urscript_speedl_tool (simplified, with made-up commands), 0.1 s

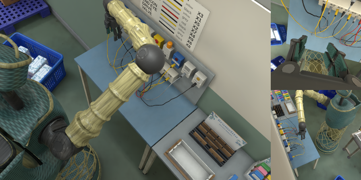R -66 1061 983, 3 100 2, 64 0 -76, 60. Base. Camera 2272, 5 87 49, 100 -6 0

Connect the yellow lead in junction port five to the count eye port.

halt
